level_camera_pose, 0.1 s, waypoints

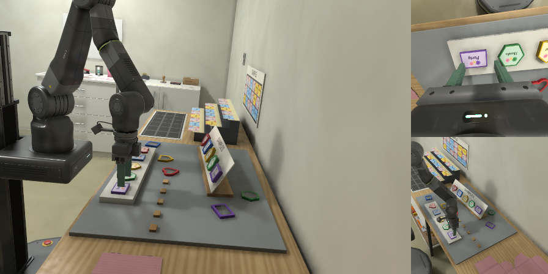R -206 419 882, 0 100 0, 2 0 100, 64. Base. Camera 487, 3 29 96, 99 -10 0
R448605471500600500502500600064 B500500500

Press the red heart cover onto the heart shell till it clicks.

R458603486500600500510500599074
